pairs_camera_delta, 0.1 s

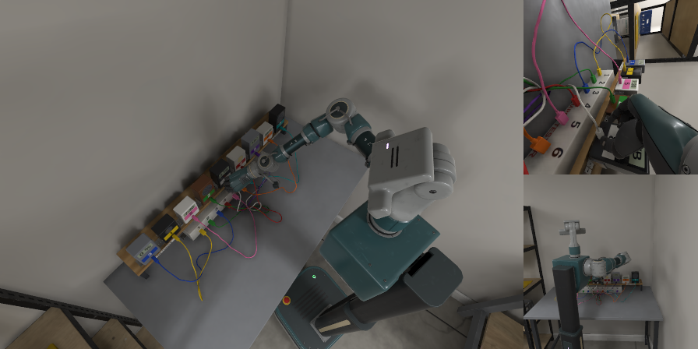R -137 42 1146, -56 4 83, -61 66 -45, 16, tips 15 25 124, 15 68 126, 7 43 74, -10 41 66, -22 39 60. Base. Camera 1119, 0 -55 -83

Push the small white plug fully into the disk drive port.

position x=+3 y=+9 z=-22 rotation rx=+0.0 ry=+0.1 rz=+0.0 grip=+1 thumb thumb_x=+0 thumb_y=+0 thumb_z=+0 index index_x=+0 index_y=+0 index_z=+0 middle middle_x=+0 middle_y=+0 middle_z=+0 ring ring_x=+0 ring_y=+0 ring_z=+0 little little_x=+0 little_y=+0 little_z=+0 | base forward=+0 left=+0 turn_left=+0.0
